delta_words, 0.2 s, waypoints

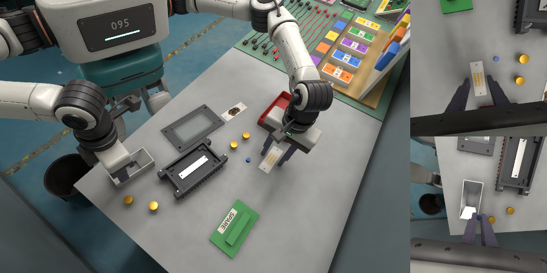R -169 541 234, 0 100 0, 66 0 -75, 12. L 246 593 327, 0 100 0, -79 0 61, 46. Base. Camera 613, 6 84 55, 100 -7 0

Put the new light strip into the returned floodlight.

R right 0 close 12 L down 6 tipaway 0 B500500500
